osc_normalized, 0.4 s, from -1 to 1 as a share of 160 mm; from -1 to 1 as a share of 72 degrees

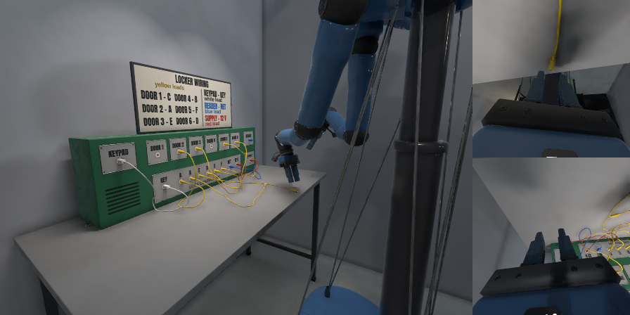R 351 -449 988, 47 7 -88, -14 99 0, 29. L 326 -128 862, -35 16 -92, -43 -90 1, 30. Base. Camera -45 880 1157, 57 -80 -17, -82 -58 -2

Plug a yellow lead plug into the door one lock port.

[0.000, 0.000, 0.000, 0.000, 0.000, 0.000, 0.38, 0.005, -0.009, -0.108, 0.000, 0.000, 0.000, 0.37, 0.000, 0.000, 0.000]
